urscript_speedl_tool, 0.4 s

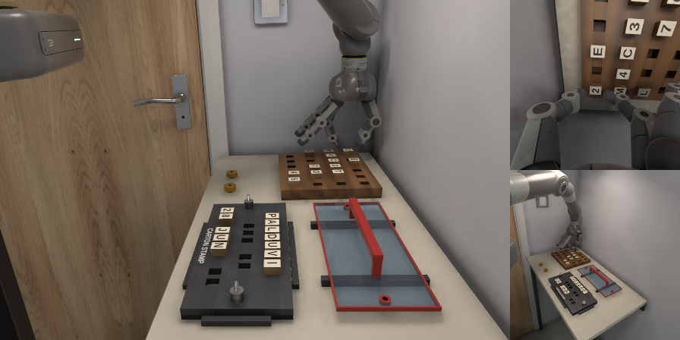R 230 286 935, 0 100 4, -100 0 3, 29, tips 0 -27 176, 30 122 159, 0 25 178, -30 125 157. Camera 354, -1 36 93, 100 4 0

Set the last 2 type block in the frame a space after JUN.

speedl(in_tool([0.000, 0.000, 0.040, 0.01, 0.00, 0.00]), a=5)
rq_move(206)
set_thumb([0.000, 0.000, 0.000])
set_index([0.000, 0.000, 0.000])
set_middle([0.000, 0.000, 0.000])
set_ring([0.000, 0.000, 0.000])
